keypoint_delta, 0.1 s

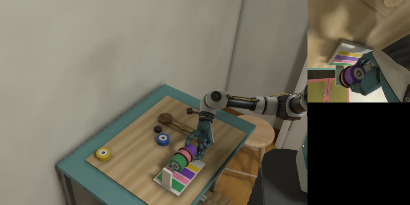R 161 929 867, -62 0 -79, 40 86 -31, 49, tips 15 14 124, 23 77 126, 6 78 125, -10 41 59, -21 41 54. Base. Camera 1021, 1 62 78, 100 -2 0

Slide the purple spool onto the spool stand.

R491500489506513495495487504t500504500i500497499m501499500r500500502l500499502 B500500500
